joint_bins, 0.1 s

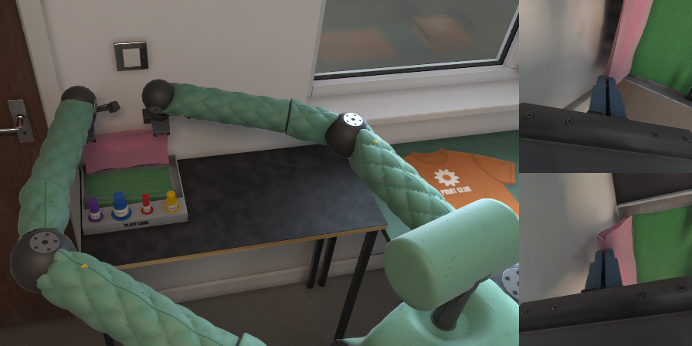R joints 96 1 -88 58 -114 86 -18, 1015 167 172, 45 -12 -88, -86 22 -47, 2. L joints 104 41 -105 68 95 -61 -77, 1066 361 172, 46 -12 -88, -85 22 -47, 2. Torso joints 521. Base. Camera -204 567 1188, 62 -39 -68, -48 -88 7

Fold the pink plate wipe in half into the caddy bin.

128 128 128 128 128 128 128 8 128 128 128 128 128 128 128 5 128 128 128 128
